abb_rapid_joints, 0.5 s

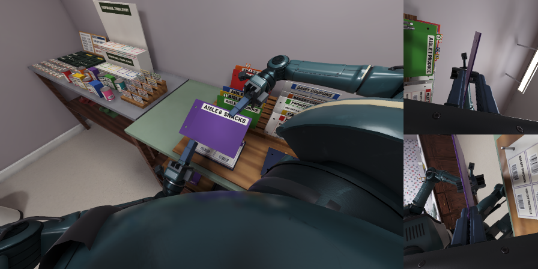R joints 80 98 -89 106 151 -80 -17, 318 -334 218, -2 88 -48, 21 -46 -86, 2. L joints 56 6 -117 90 86 66 -126, 339 -183 144, 37 -78 50, -21 45 87, 18. Torso joints 389. Base. Head -35 49. Camera 93 -45 514, 54 -38 -75, -58 -81 0
T_ROB_R: MoveAbsJ [79.7,97.9,-89.5,106.0,151.3,-79.5,-16.9], vmax, fine, tool0;
T_ROB_R: g_MoveTo 2.0;
T_ROB_L: MoveAbsJ [55.7,5.8,-117.4,89.8,86.3,65.9,-126.3], vmax, fine, tool0;
T_ROB_L: g_MoveTo 17.5;
Set_torso [389.0];
Set_base [0.0,0.0,0.0];
Set_head [-35.4,48.8];

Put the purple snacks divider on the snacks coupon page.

T_ROB_R: MoveAbsJ [79.2,97.9,-90.1,106.6,151.7,-78.5,-17.4], vmax, fine, tool0;
T_ROB_R: g_MoveTo 0.0;
T_ROB_L: MoveAbsJ [56.0,4.6,-116.6,89.0,87.2,64.9,-126.4], vmax, fine, tool0;
Set_torso [390.0];
